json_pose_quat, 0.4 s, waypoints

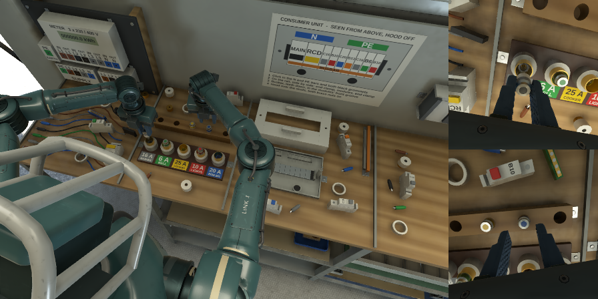R 608 -23 104, 12 1 -99, 14 -99 0, 35. L 505 170 107, 0 0 -100, 0 -100 0, 20. Base. Camera 26 -244 943, 49 14 -86, 25 -97 -1
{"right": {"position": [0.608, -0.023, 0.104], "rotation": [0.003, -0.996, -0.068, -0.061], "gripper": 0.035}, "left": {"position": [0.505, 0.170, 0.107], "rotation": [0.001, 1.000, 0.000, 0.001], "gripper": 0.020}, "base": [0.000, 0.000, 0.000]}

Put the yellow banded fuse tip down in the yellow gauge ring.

{"right": {"position": [0.608, -0.023, 0.075]}, "left": {"position": [0.505, 0.169, 0.086], "gripper": 0.000}}
